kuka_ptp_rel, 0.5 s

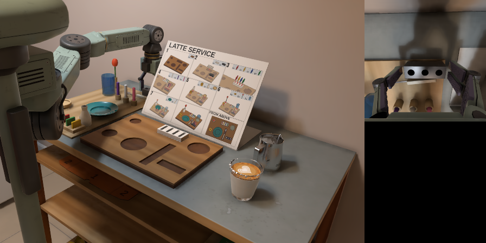R joints -42 102 98 51 76 91 -7, 872 194 31, 0 0 -100, -3 -100 0, 102. Torso joints 576. Base. Camera -167 -689 546, 74 51 -43, 59 -81 6

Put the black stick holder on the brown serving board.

GRIP(76.8)
